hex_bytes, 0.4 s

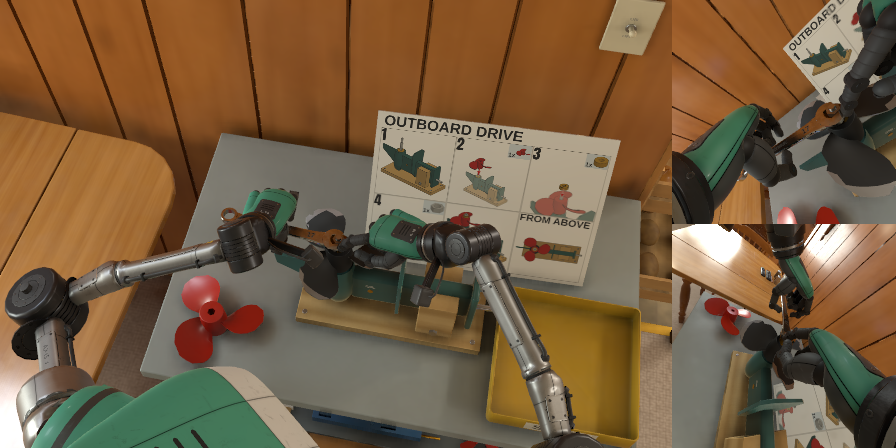R 62 1195 650, -17 98 10, -82 -20 54, 0, tips 33 78 95, 29 109 122, 6 40 64, -10 38 59, -22 37 55. L -90 1201 715, 4 98 18, -27 18 -94, 13, tips 18 -27 107, 17 -66 107, 6 -43 75, -10 -40 66, -21 -39 60. Base. Camera 1417, 0 86 52, 100 1 0

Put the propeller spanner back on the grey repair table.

800800800800800800FFF8008008007FA8077F18008008008008008008008008008107F680082280B807DDE800800800800800800800800800800800800800800800800800800
